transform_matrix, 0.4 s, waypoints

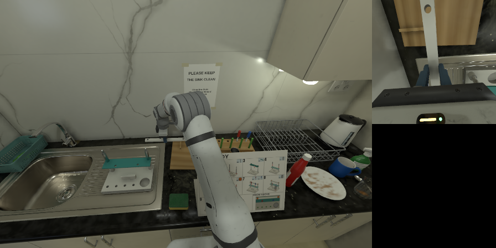R 673 219 1017, 14 -1 -99, -99 5 -14, 22. Base. Camera 10 143 1634, 79 -6 -61, -8 -100 0
matrix: -0.047 -0.989 0.142 0.673 -0.999 0.047 -0.006 0.219 0.000 -0.142 -0.990 1.017; gripper: 0.022
base: 0.000 0.000 0.000

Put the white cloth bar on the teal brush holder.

matrix: -0.025 -0.990 0.139 0.605 -1.000 0.025 -0.002 0.334 -0.001 -0.139 -0.990 1.071; gripper: 0.000
